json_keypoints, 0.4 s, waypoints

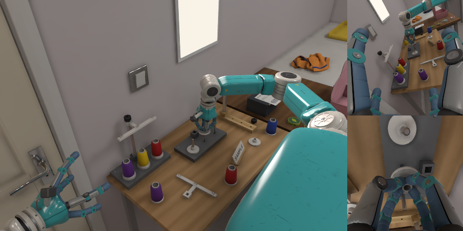R 498 -331 100, 13 -3 -99, 64 -76 11, 11, tips 0 -8 122, 11 0 123, 0 16 123, -12 0 122. L 462 245 325, 5 -99 -11, -94 -9 33, 126, tips 0 73 123, 73 0 123, 0 -73 123, -73 0 123. Base. Camera 5 450 821, 53 -62 -58, -79 -61 -5
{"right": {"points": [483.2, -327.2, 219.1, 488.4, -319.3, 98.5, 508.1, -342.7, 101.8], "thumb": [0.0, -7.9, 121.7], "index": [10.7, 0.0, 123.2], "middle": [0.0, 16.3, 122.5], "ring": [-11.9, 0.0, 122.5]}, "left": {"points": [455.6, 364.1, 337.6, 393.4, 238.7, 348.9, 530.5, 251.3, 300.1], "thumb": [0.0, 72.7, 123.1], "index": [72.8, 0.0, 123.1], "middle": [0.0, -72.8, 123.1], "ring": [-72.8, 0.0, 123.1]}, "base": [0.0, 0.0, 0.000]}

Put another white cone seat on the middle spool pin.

{"right": {"points": [482.5, -326.6, 180.5, 491.3, -322.9, 60.4, 504.1, -338.1, 62.5], "thumb": [0.0, 1.6, 115.8], "index": [-9.3, 2.0, 111.2], "middle": [-1.0, -3.6, 111.5], "ring": [7.1, 2.0, 110.5]}, "left": {"points": [455.5, 364.0, 337.7, 393.2, 238.6, 349.0, 530.4, 251.2, 300.3]}}
